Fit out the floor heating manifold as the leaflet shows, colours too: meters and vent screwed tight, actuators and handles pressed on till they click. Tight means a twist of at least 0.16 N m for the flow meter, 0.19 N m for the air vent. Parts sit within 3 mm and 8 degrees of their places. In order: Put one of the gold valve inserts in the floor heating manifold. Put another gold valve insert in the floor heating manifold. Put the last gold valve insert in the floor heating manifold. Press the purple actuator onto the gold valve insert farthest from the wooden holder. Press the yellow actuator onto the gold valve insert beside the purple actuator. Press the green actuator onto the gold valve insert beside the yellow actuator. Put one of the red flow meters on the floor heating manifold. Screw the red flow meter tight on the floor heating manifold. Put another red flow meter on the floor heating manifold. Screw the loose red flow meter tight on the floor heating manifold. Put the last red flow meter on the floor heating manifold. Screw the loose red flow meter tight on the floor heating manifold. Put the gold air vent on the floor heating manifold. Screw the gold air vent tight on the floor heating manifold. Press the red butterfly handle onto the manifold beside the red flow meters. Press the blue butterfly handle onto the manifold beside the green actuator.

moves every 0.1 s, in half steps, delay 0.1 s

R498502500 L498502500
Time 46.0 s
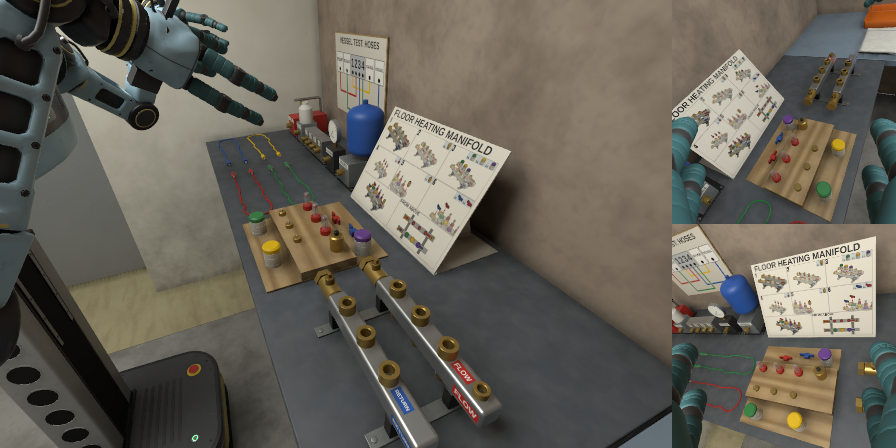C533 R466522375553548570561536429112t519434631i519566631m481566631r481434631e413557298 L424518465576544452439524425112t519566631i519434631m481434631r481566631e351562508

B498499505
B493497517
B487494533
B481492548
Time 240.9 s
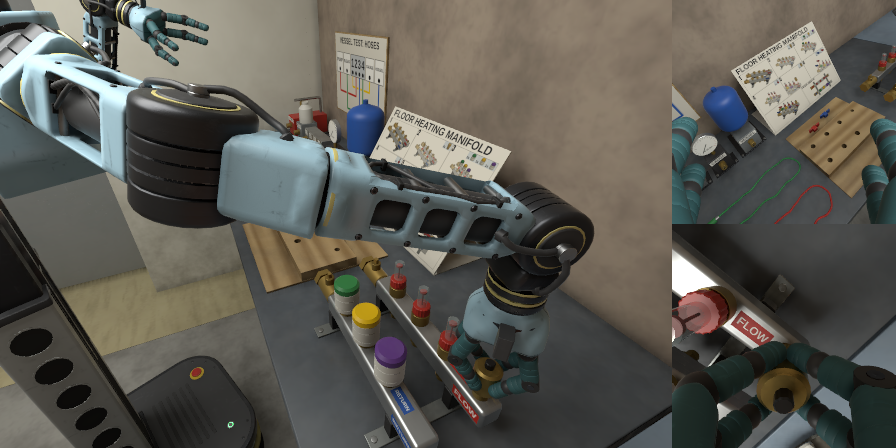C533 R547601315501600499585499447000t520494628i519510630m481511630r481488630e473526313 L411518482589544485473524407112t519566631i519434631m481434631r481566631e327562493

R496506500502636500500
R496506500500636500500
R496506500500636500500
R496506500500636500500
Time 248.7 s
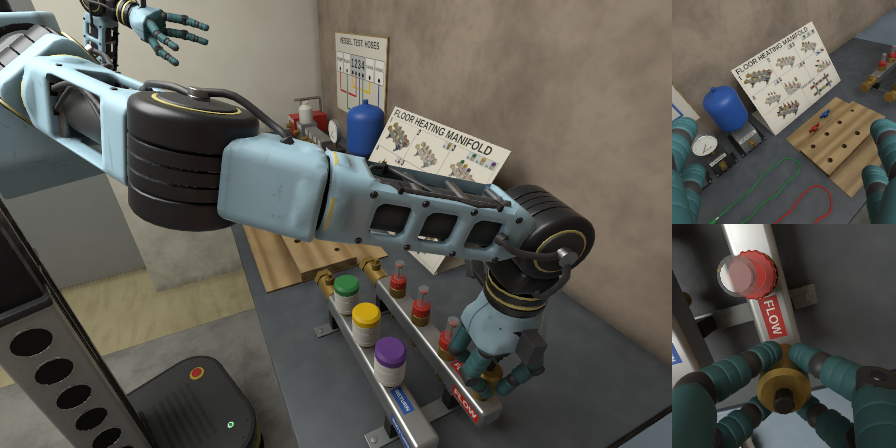C533 R547602315500600500600500505003t520491629i519511630m481511630r481489630e473526313 L412518482589544485473524407112t519566631i519434631m481434631r481566631e327562493

R498498500500636500500
R498498500500636500500
R498498500500636500500
R496498500500636500500
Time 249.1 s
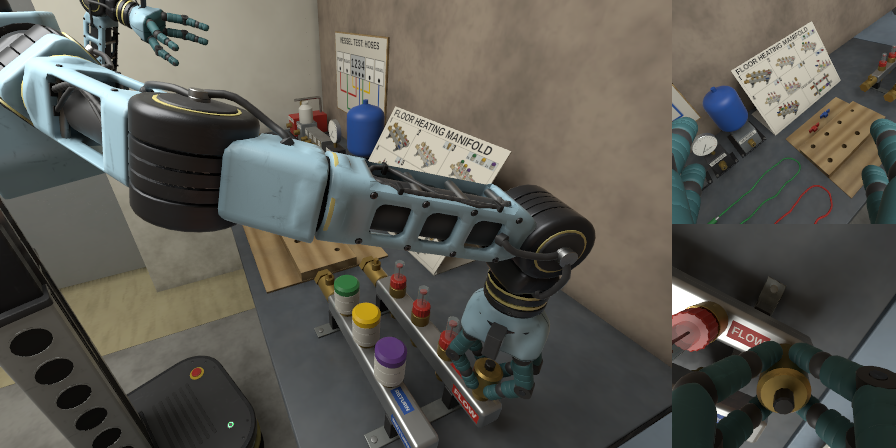C533 R547602315500600500572500430003t520491629i519511630m481511630r481489630e473527313 L412518482589544485473524407112t519566631i519434631m481434631r481566631e327562493

R496498500500636500500
R498498500500634500500
R498498500498634500500
R498498500498634500500
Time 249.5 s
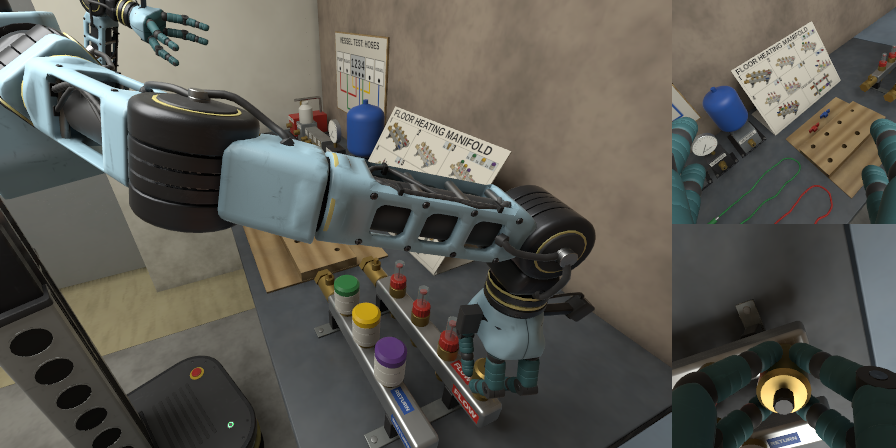C533 R547602315500600500498500400003t520491629i519511630m481511630r481489630e473527313 L412518482589544485473524407112t519566631i519434631m481434631r481566631e327562493

R498498500500636500500
R496498500500636500500
R496498500500628500500
R498498500500590500500
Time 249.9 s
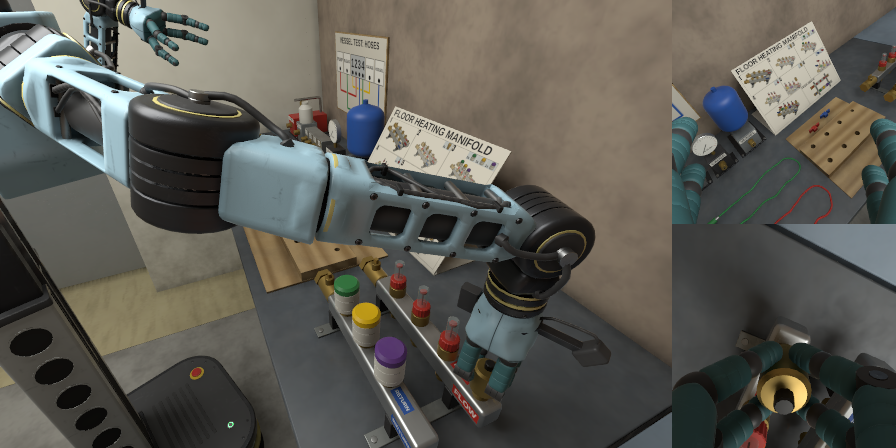C533 R547602315500600500426500433003t520491629i519511630m481511630r481489630e473527313 L412518482589544485473524407112t519566631i519434631m481434631r481566631e327562493

R498498500500548500500
hold
Rt498512494i500480490m500480490r500521489
Rt498511495i500481491m500481491r500520490
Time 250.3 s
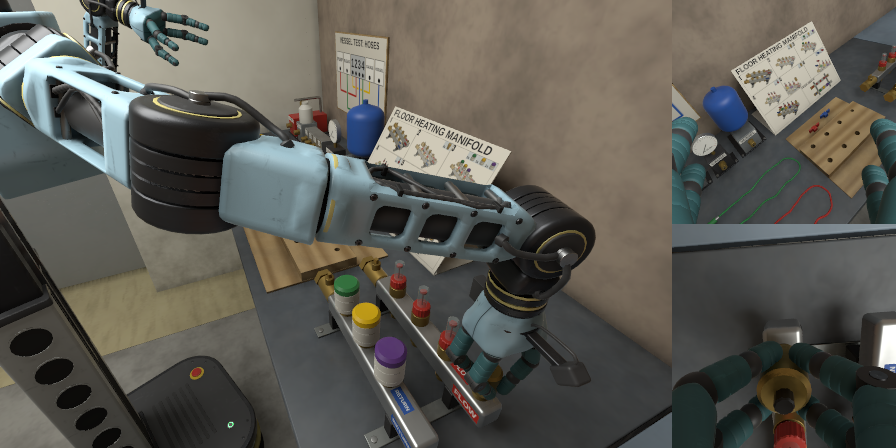C533 R547602315500600500406500467003t520492629i519511630m481511630r481489630e473527313 L412518482589544485473524407112t519566631i519434631m481434631r481566631e327562493

hold
Rm500481490
hold
R496498500
R496496500
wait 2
R496496500500496500500i500481491r500520490
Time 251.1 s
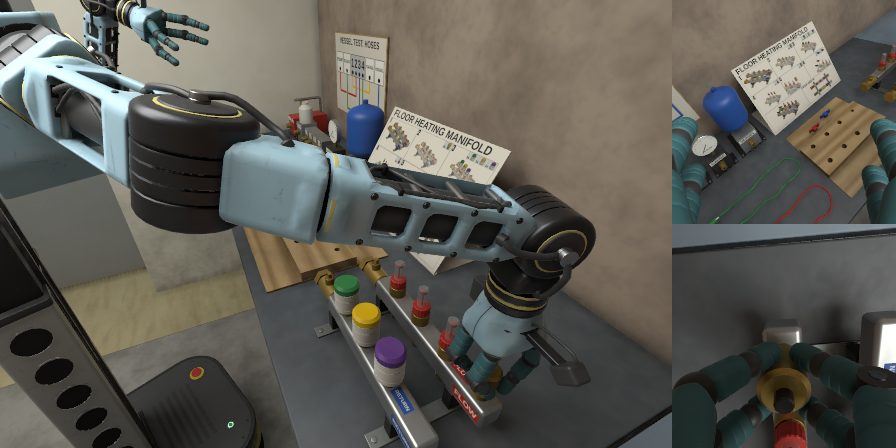C533 R547602315500600500406500467004t520491630i519511630m481511630r481488630e473527313 L412518482589544485473524407112t519566631i519434631m481434631r481566631e327562493

R496496500500492500500t499506497i500488494m500487494r500513493
R496496500500490500500t499496500i500500499m500500499r500500499
R496496500500484498500t499489501i500509501m500509501r500491500
R498498500500448498500t499488501i500510501m500511501r500491501
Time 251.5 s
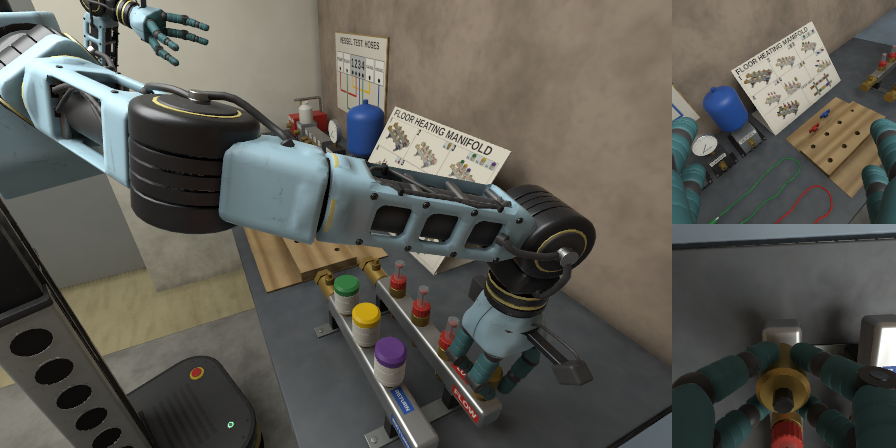C533 R546602315500600500407500463008t520488630i519512630m481512630r481486631e473527313 L412518482589544485473524407112t519566631i519434631m481434631r481566631e327562493

R498498500500406500500t499489501i500510501m500511501r500491501
R498502500500378500500t499495500i500505500m500505500r500495500
R498502500500368500500t500499500i500502500m500501500r500499500
R498502500500364500500t500502500
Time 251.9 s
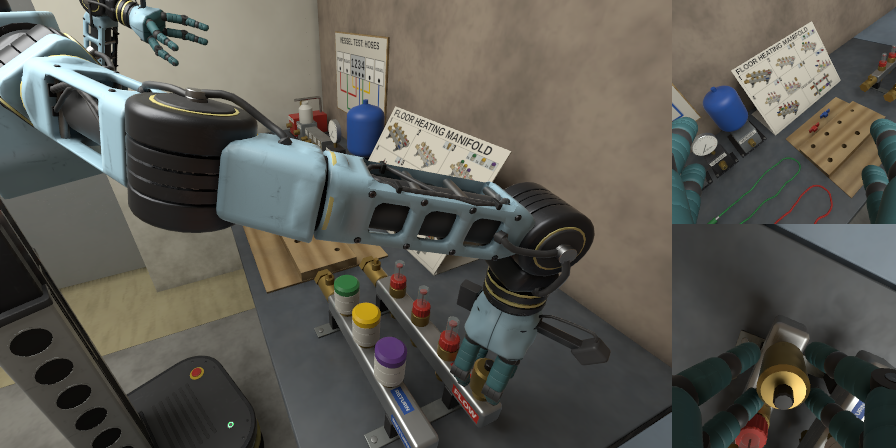C533 R546601315500600500440500420029t518477631i519522631m481523631r481478631e472527313 L411518482589544485473524407112t519566631i519434631m481434631r481566631e327562493

R498500498500362500500i500499500
R498500498502362500500
R498500498502364500500
R498500500500364500500
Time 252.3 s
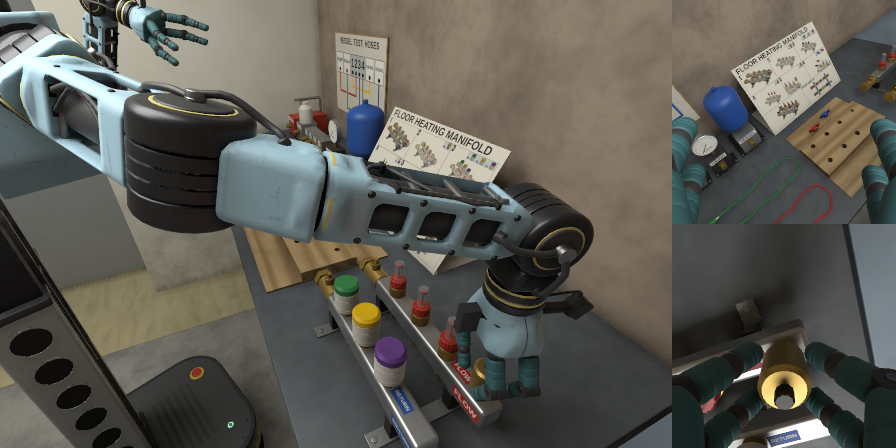C533 R546601315500600500518500402027t519479631i519522631m481522631r481478631e472527313 L411518482589544485473524407112t519566631i519434631m481434631r481566631e327562493

R498500500500364500500
R498502500500362500500
R498502500500362500500
R500502500500362500500
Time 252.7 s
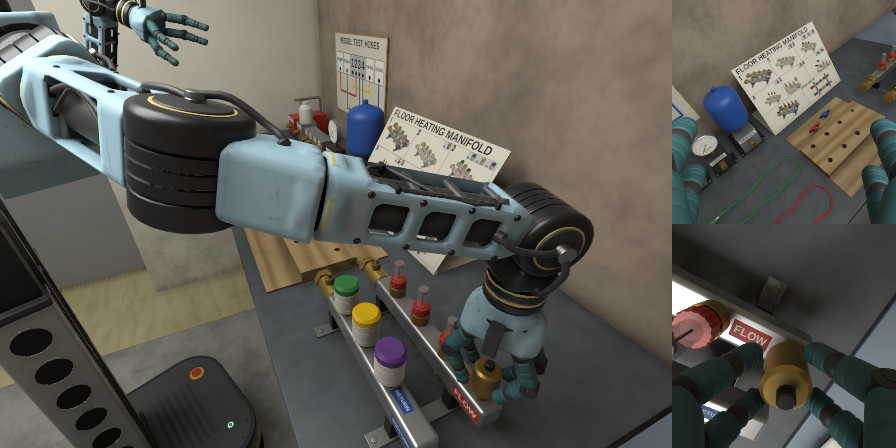C533 R546601315500600500585500447027t519479631i519521631m481522631r481478631e472527313 L411518482589544485473524407112t519566631i519434631m481434631r481566631e327562493

R500500500500364500500
R498500500500364500500
R498500500500364500500
R498500498500362500500
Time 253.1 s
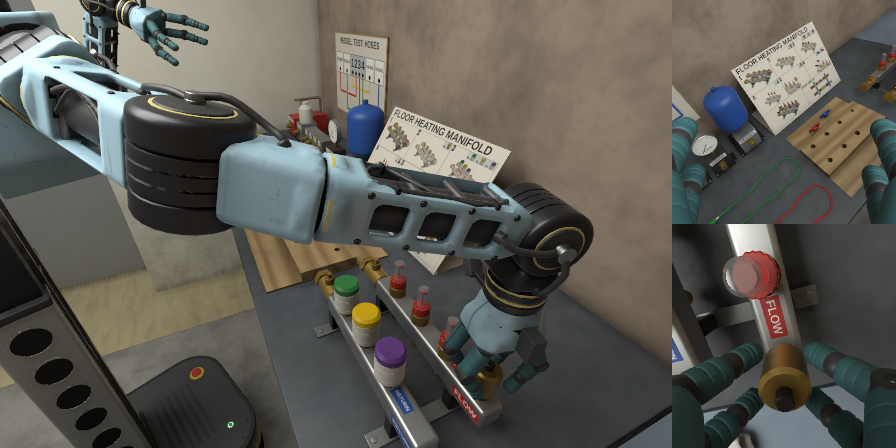C533 R546601315501600500596500527027t519479631i519521631m481522631r481478631e472527313 L411518482589544485473524407112t519566631i519434631m481434631r481566631e327562493

R498502498500362500500
R498502500500362502500
R498502500500364502500
R498500500500364500500
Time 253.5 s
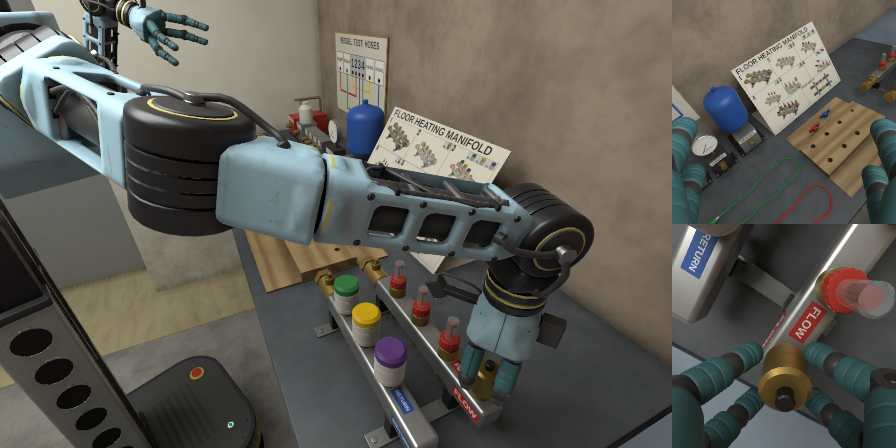C533 R546601315500600500545500589027t519479631i519521631m481522631r481478631e472527313 L411518482589544485473524407112t519566631i519434631m481434631r481566631e327562493

R498500500500364500500
R498500500500362500500
R498502500500362500500
R498502500500362500500
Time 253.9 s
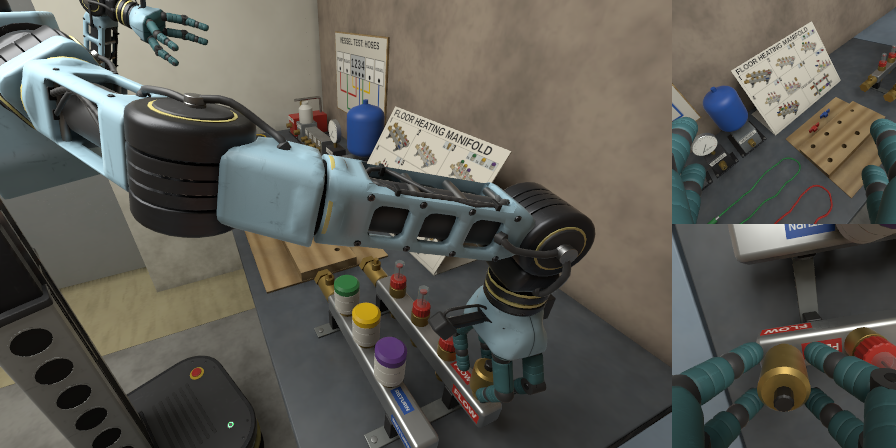C533 R546601315500600500465500594027t519479631i519521631m481522631r481478631e472528313 L411518482589544485473524407112t519566631i519434631m481434631r481566631e327562493

R498502500500364500500
R498500500500364500500
R498500500500370500500e502494500
R498500500500408500500
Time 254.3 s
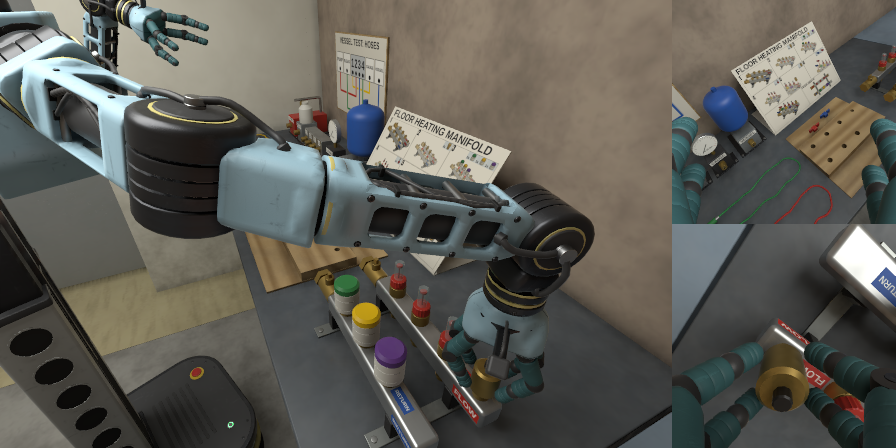C533 R546601315500600500407500538027t519479631i519521631m481522631r481478631e472528313 L411518482589544485473524407112t519566631i519434631m481434631r481566631e327562493

hold
hold
hold
hold
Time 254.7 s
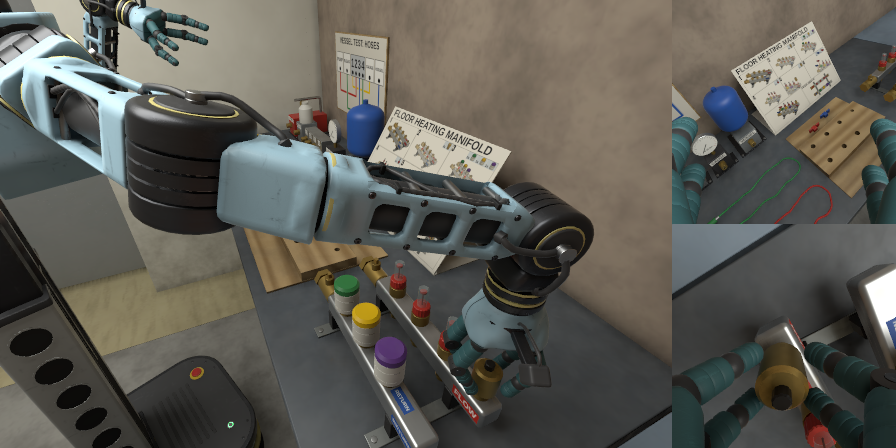C533 R546601315500600500400500509027t519479631i519521631m481522631r481478631e472527313 L411518482589544485473524407112t519566631i519434631m481434631r481566631e327562493

hold
hold
R500502498
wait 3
R498502500502502500500t500505500i500496500m500495500r500505500
R498502500502506500500
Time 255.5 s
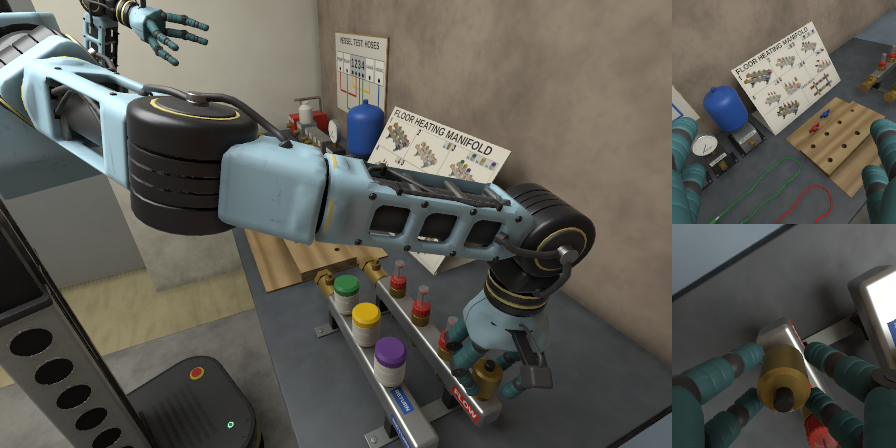C533 R546601315500600500400500509026t519479631i519521631m481522631r481479631e472527313 L411518482589544485473524407112t519566631i519434631m481434631r481566631e327562493

R498502500500508500500t500505500i500496500m500495500r500505500
R498500500500510500500t500505500i500496500m500495500r500505500
R498500500500510500500t500505500i500496500m500495500r500505500
R498500500500510500500t500505500i500496500m500495500r500501500
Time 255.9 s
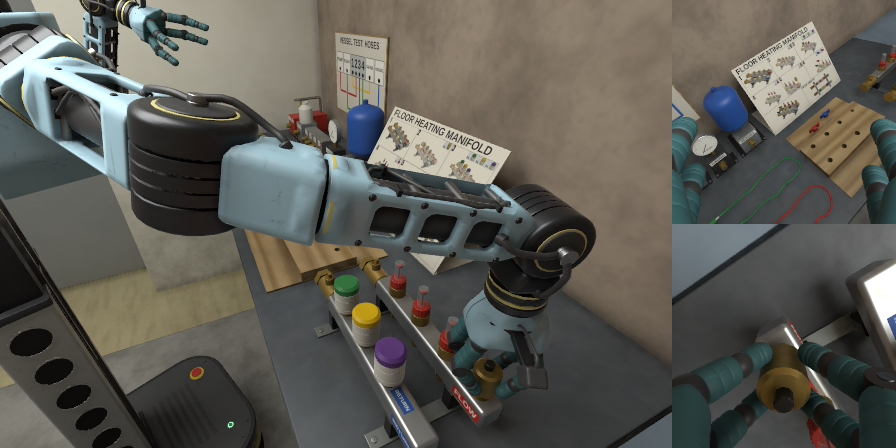C533 R546601315500600500401500514015t519485631i519516631m481516631r481484631e472528313 L411518482589544485473524407112t519566631i519434631m481434631r481566631e327562493

R498502500500510500500t500499500i500496501m500499500
R498502500500516500500t500504498i500495498m500494497r500507497
R498502500500552500500t500512495i500484493m500482492r500520492
R498502500500592500500t500519491i500476487m500474486r500528486
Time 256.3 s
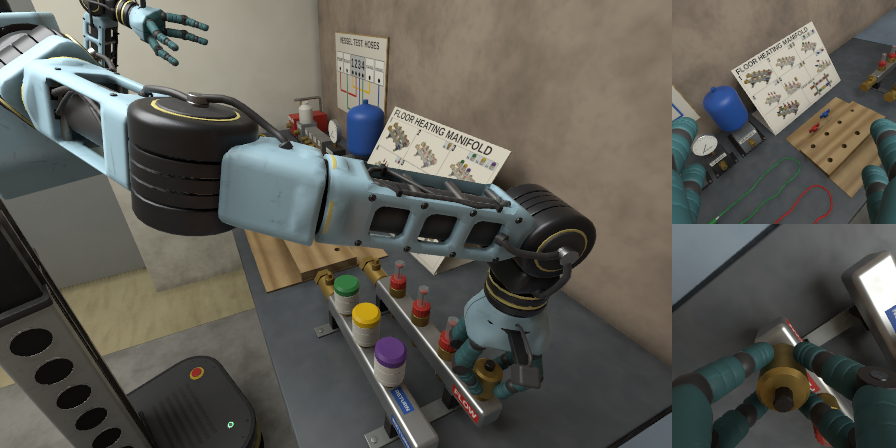C533 R546602315500600500403500522011t519486631i519513631m481513631r481485631e473528313 L411518482589544485473524407112t519566631i519434631m481434631r481566631e327562493

R498500500500620500500t500518491i500476487m500474486
R498500500498632500500t499518491i500474485m500473485r500527485
R498498500498636500500t499518491i500473484m500472484r500527484
R496498500498636500500
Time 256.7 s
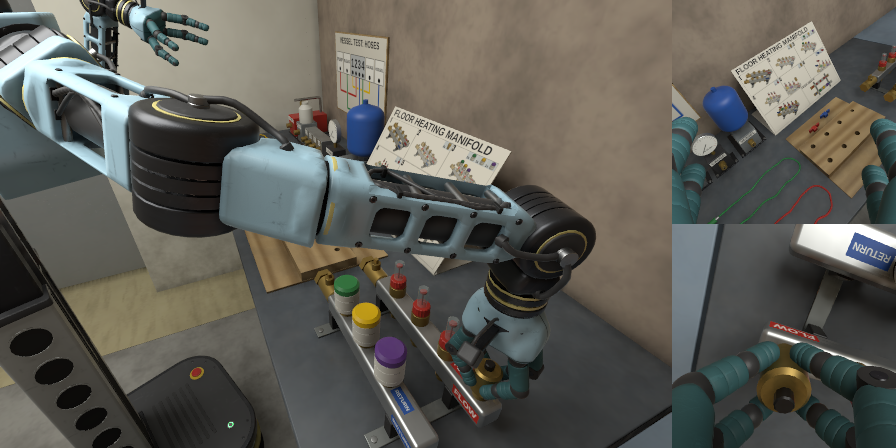C533 R547602315500600500440500580006t520490630i519512630m481511630r481489630e473528313 L412518482589544485473524407112t519566631i519434631m481434631r481566631e327562493

R496498500500636500500m500473484
R496498498500636500500
R498498498500636500500
R496498498500636500500
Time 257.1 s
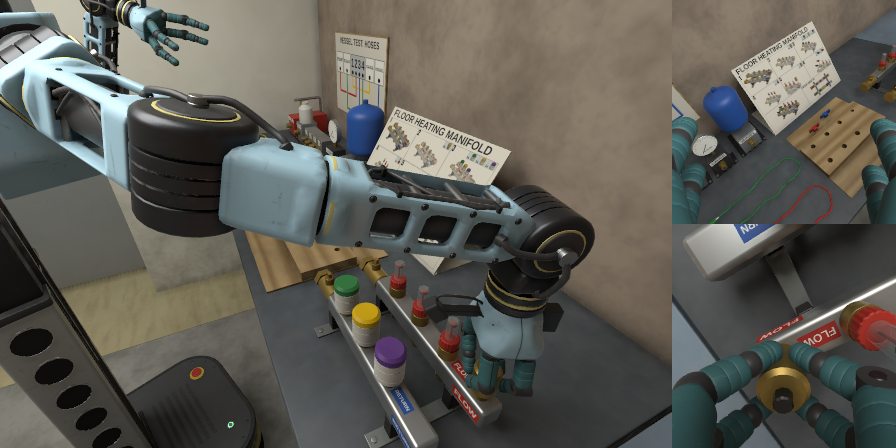C533 R547602315500600500518500598003t520492629i519511630m481511630r481489630e472528313 L412518482589544485473524407112t519566631i519434631m481434631r481566631e327562493

R496498500500636500500
R496498500500636500500
R496498500500636500500
R496498500500636500500
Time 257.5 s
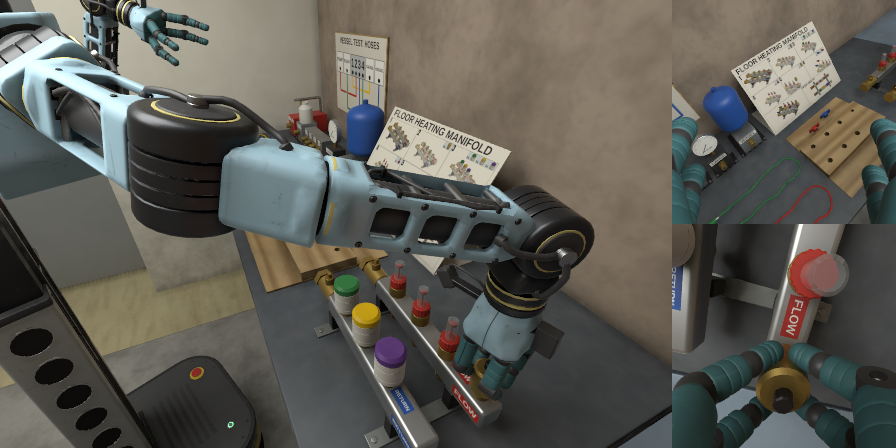C533 R547602315500600500584500554002t521492629i519511630m481511630r481489630e472528313 L412518482589544485473524407112t519566631i519434631m481434631r481566631e327562493

R496498500500636500500
R496498500500634500500
R496498500500634500500
R496498500500636500500
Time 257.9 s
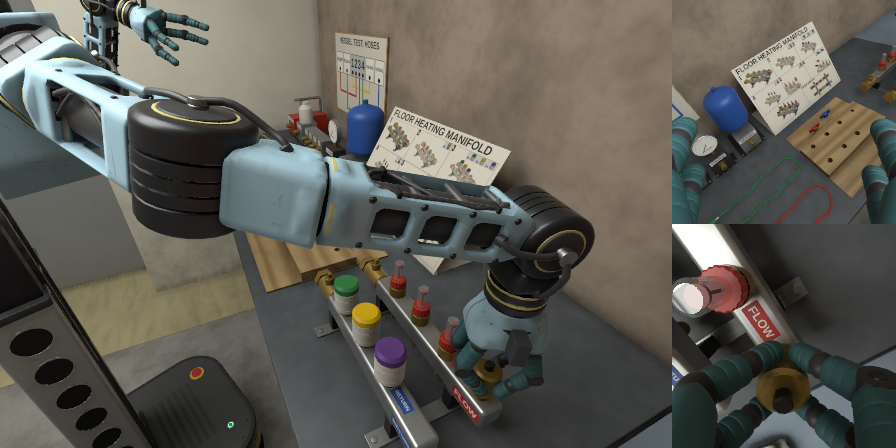C533 R547602315500600500597500476002t521492629i519511630m481511630r481489630e472528313 L412518482589544485473524407112t519566631i519434631m481434631r481566631e327562493

R496498500500636500500
R496498500500636500500
R496498500500636498500e502492498
R498498500500636498500
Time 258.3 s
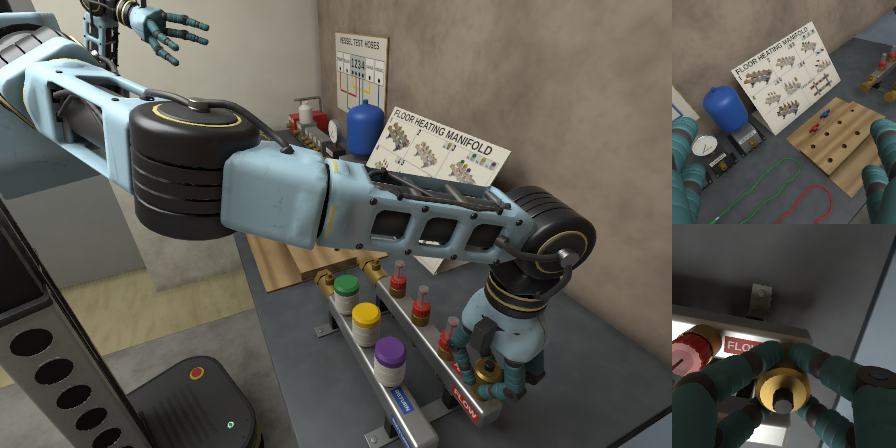C533 R547602315500600500548500412002t521493629i519511630m481511630r481489630e472528313 L412518482589544485473524407112t519566631i519434631m481434631r481566631e327562493

R498498500500636498500
R498498500500636500500
R498498500500636500500
R498498500500636500500
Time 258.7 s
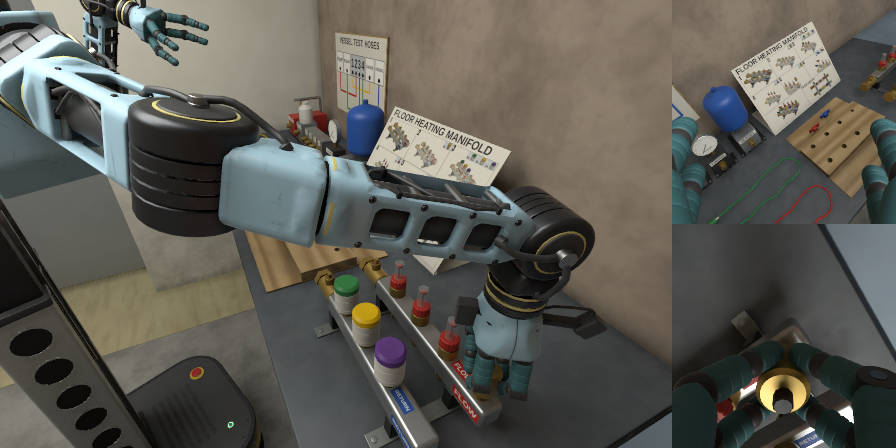C533 R547602315500600500469500405002t521493629i519511630m481511630r481489630e472528313 L412518482589544485473524407112t519566631i519434631m481434631r481566631e327562493

R498498500500636500500
R498498500498628500500
R498498500498590500500
hold
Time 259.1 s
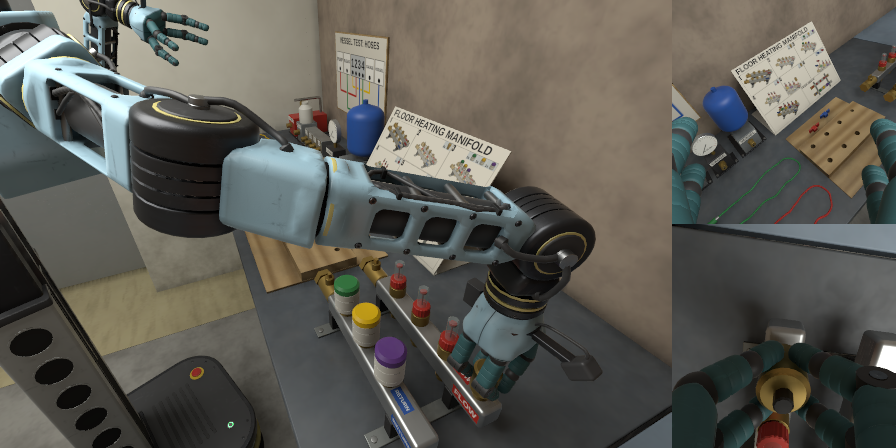C533 R546602315500600500411500455002t521493629i519511630m481511630r481489630e472528313 L412518482589544485473524407112t519566631i519434631m481434631r481566631e327562493

R498498500500516498500
hold
hold
hold
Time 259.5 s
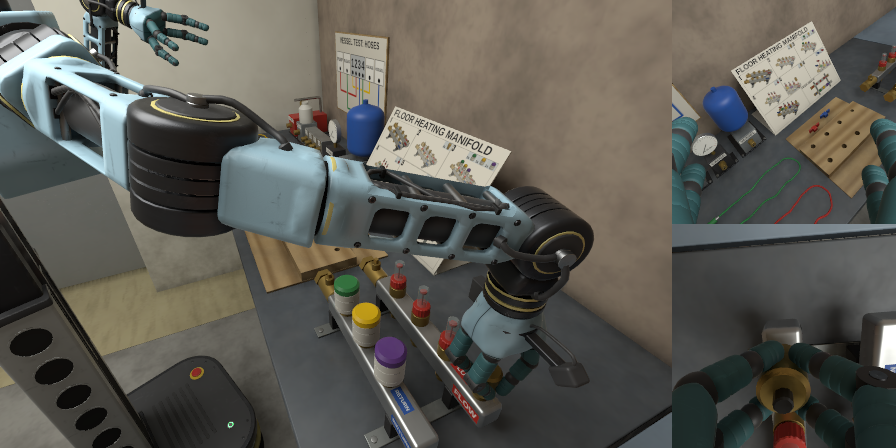C533 R546602315500600500406500467002t521493629i519511630m481511630r481489630e472528313 L412518482589544485473524407112t519566631i519434631m481434631r481566631e327562493

R498498500500496500500t499512493i500477487m500476486r500525486
R498498500500492500500t499502498i500489495m500489494r500512494
R498498500500490500500t499490502i500505500m500505500r500495500
R498498500500484500500t499486502i500510501m500511501r500490500
R500498500500450500500t498486502i500511501m500512501r500489500
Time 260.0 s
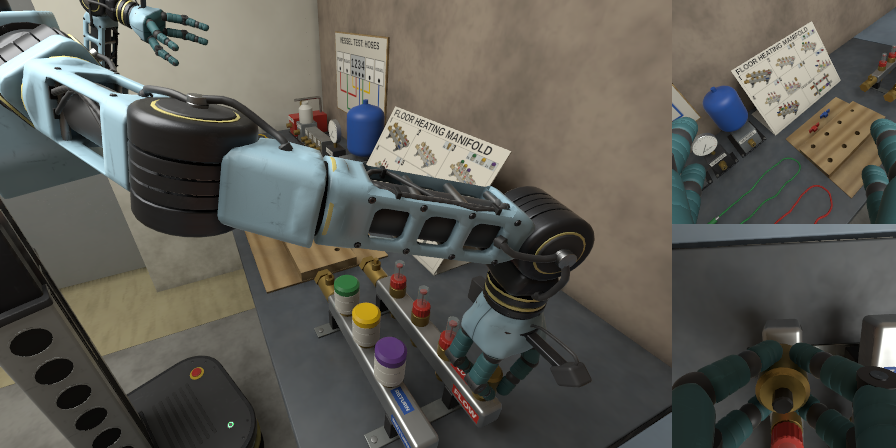C533 R546602315500600500407500463005t521490629i519512630m481512630r481488630e472528313 L411518482589544485473524407112t519566631i519434631m481434631r481566631e327562493

R498500500500410500500t498491501i500510501m500511501r500490501
R498502500500384500500t499498501i500504501m500504501r500496501
R498502498500372500500i500501500m500500501r500500501
R498502500500370500500i500499500m500498500
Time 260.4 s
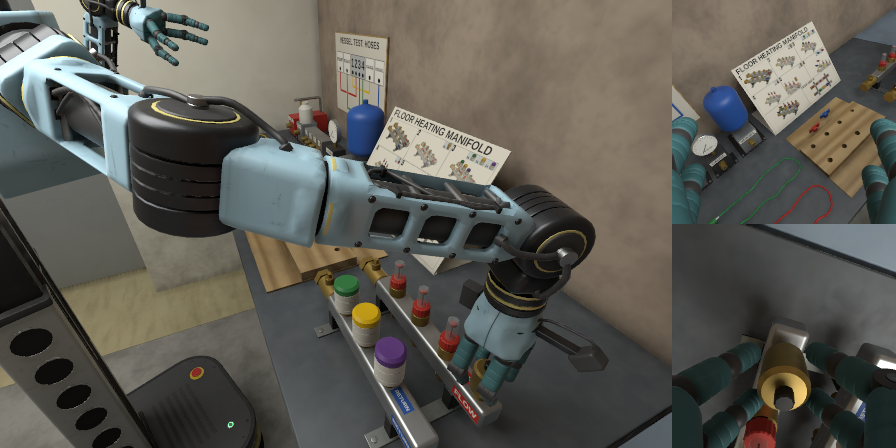C533 R546602315500600500431500427030t519477631i519523631m481523631r481477631e472528313 L411518482589544485473524407112t519566631i519434631m481434631r481566631e327562493

R498500500500368498500t500501500
R498500500500370498500i500499500
R498500498500370500500
R498502500502370500500
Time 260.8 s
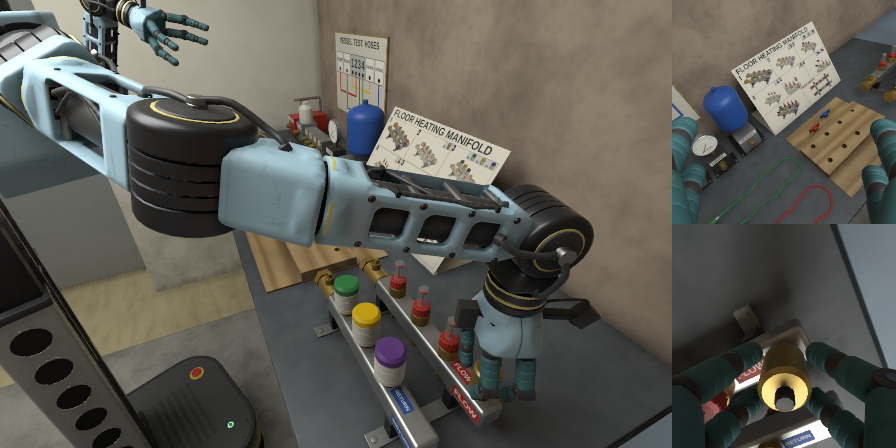C533 R546602315500600500503500400028t519478631i519522631m481522631r481478631e472528313 L411518482589544485473524407112t519566631i519434631m481434631r481566631e327562493

R498502500502368500500e502496500
R498502500500368500500
R498500500500368500500
R498500498500368500500
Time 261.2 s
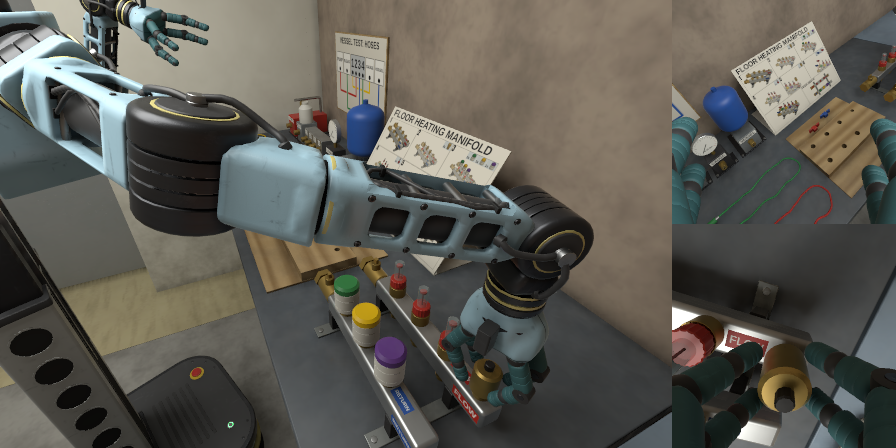C533 R546602315500600500574500432027t519478631i519522631m481522631r481478632e472527313 L411518482589544485473524407112t519566631i519434631m481434631r481566631e327562493

R498500498500376500500
R498500500500414500500
R498500500500456500500
hold
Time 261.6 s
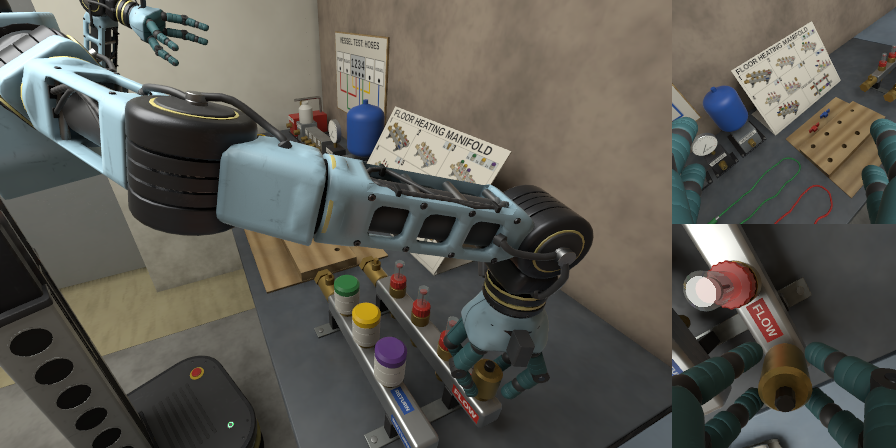C533 R546602315500600500600500497027t519478631i519522631m481522631r481478632e472527313 L411518482589544485473524407112t519566631i519434631m481434631r481566631e327562493

hold
hold
hold
R498502500500504500500t500506500i500495500m500495500r500506500
R498502500500506500500
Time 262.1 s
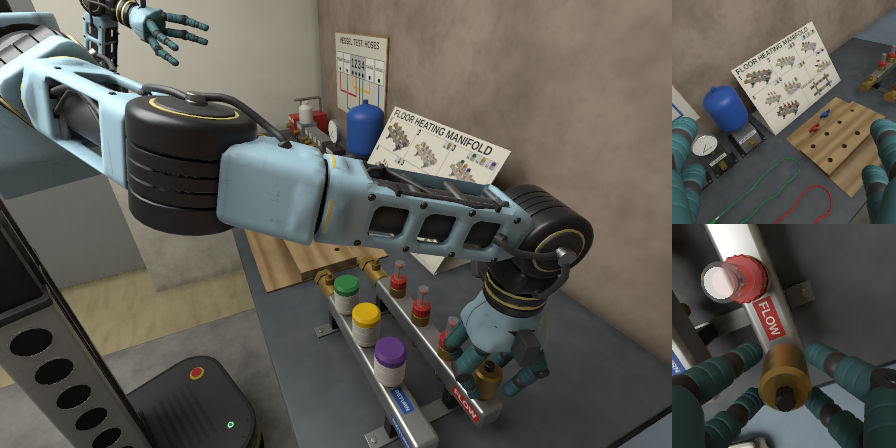C533 R546602315500600500600500504027t519478631i519522631m481522631r481478632e472527313 L411518482589544485473524407112t519566631i519434631m481434631r481566631e327562493

R498502500500508500500t500506500m500495500r500506500
R500500500500510500500t500506500i500495500m500495500r500506500
R500500500500510500500t500506500i500495500m500495500r500506500
R498500500500510500500t500504500m500495500r500506500
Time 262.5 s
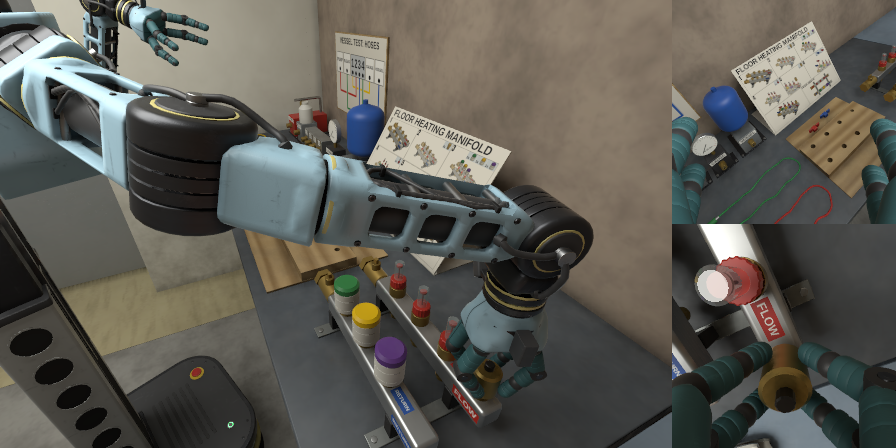C533 R546602315500600500600500499015t519485631i519517631m481516631r481485632e472528313 L411518482589544485473524407112t519566631i519434631m481434631r481566631e327562493

R498502500500510500500t500505498i500495498m500494498r500508497
R498502500500516500500t500512494i500483492m500482492r500519491
R498502500500546500500t500519490i500473486m500473485r500527484
R500500500500580500500t499517491i500475487
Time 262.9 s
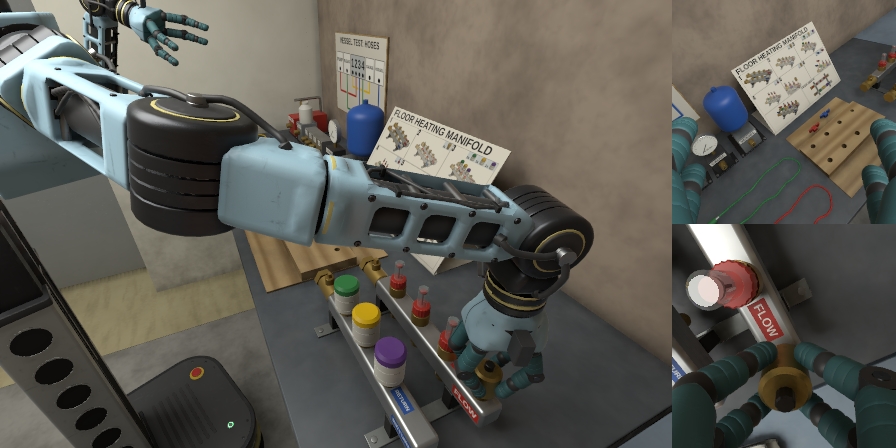C533 R546602315500600500600500492009t519489631i519514631m481514631r481488631e472528313 L411518482589544485473524407112t519566631i519434631m481434631r481566631e327562493

R498500500500604500500r500524486
R498498500500614500500t499517491i500474485m500474485r500526484
R498498500500616498500i500473484m500473484r500527483
R498498500500616498500
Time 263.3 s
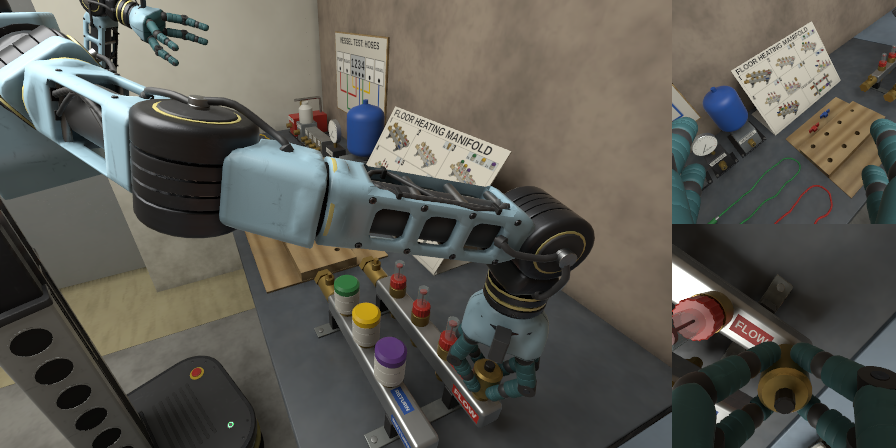C533 R546602315500600500581500442005t520490630i519512630m481512630r481490630e473528313 L411518482589544485473524407112t519566631i519434631m481434631r481566631e327562493

R498498500500616500500
R498498500500616500500
R498498500500616500500
R498498500498618500500
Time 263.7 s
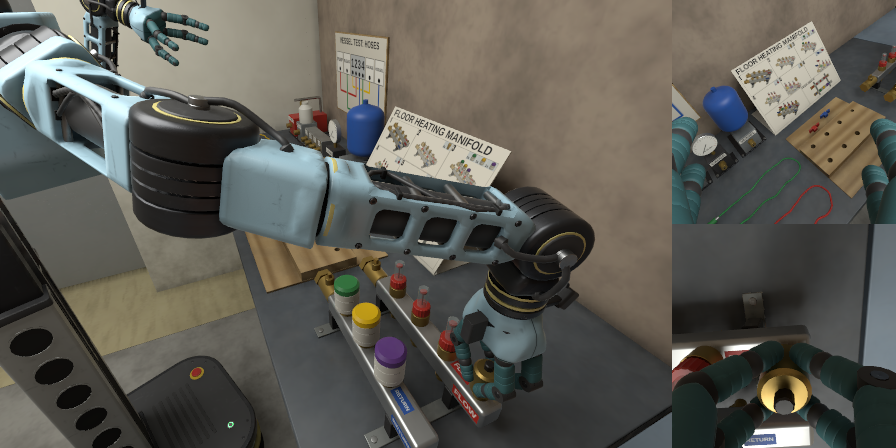C533 R547602315500600500525500403002t520493629i519511630m481512630r481490630e472528313 L412518482589544485473524407112t519566631i519434631m481434631r481566631e327562493

R498498500500618500500
R498498500500612500500
R498498500500578498500
R498498500498544498500t498516491m500473484r500526483
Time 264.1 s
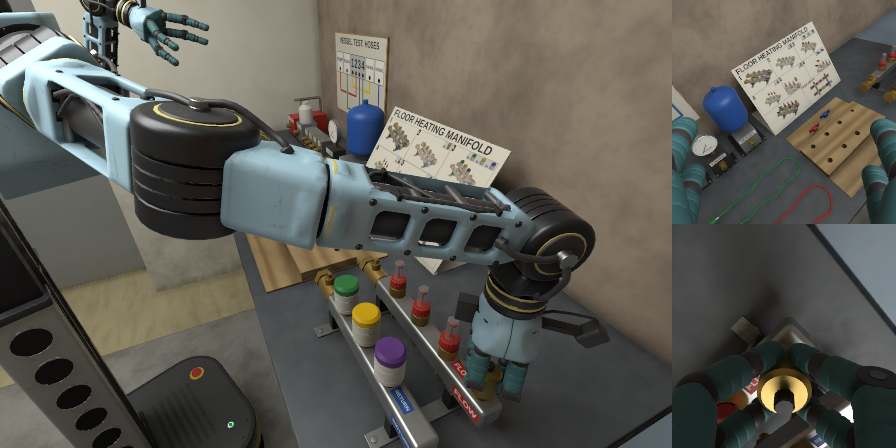C533 R547602315500600500458500409001t520492629i519510629m481511630r481492630e473528313 L412518482589544485473524407112t519566631i519434631m481434631r481566631e327562493

Ri500474485m500475485r500524485
Rm500477487
R500496498500508500500m500476485r500524484
hold
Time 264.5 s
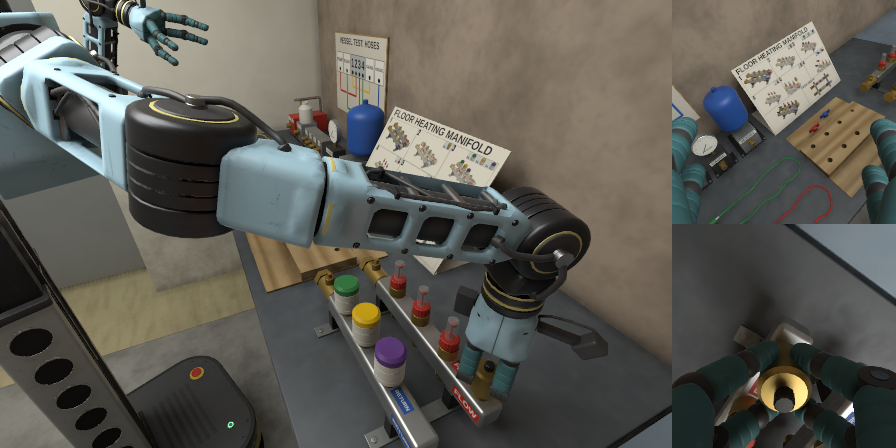C533 R546602315501600500444500417006t521490629i519512630m481508629r481494629e472528313 L411518482589544485473524407112t519566631i519434631m481434631r481566631e327562493

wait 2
R500498498t499515493i500477488m500480489r500519487
R500500498t498498499i500496497m500500498r500499497
Rt498477502i500520502m500523503r500475502
Rt499471502i500529502m500532503r500466502
